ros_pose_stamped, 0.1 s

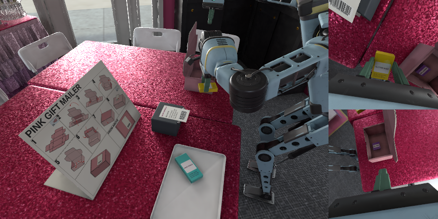R 563 -203 256, -5 49 -87, 99 11 0, 0. L 453 235 127, -1 0 -100, 44 -90 0, 49. Base. Camera 299 1027 669, 31 -69 -66, -91 -41 -1
right_pose: {position: {x: 0.5632, y: -0.2026, z: 0.2557}, orientation: {x: -0.644, y: -0.721, z: -0.172, w: 0.190}}
right_gripper: {position: 0.0000}
left_pose: {position: {x: 0.4529, y: 0.2348, z: 0.1272}, orientation: {x: -0.974, y: -0.227, z: 0.005, w: 0.001}}
left_gripper: {position: 0.0491}
base: {forward: 0.0000, left: 0.0000, turn_left: 0.000}

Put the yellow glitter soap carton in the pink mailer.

right_pose: {position: {x: 0.5630, y: -0.2027, z: 0.2563}, orientation: {x: -0.644, y: -0.721, z: -0.173, w: 0.191}}
left_pose: {position: {x: 0.4707, y: 0.1762, z: 0.1276}, orientation: {x: -0.984, y: -0.179, z: 0.005, w: -0.004}}
left_gripper: {position: 0.0428}
base: {forward: -0.0001, left: 0.0000, turn_left: 0.000}
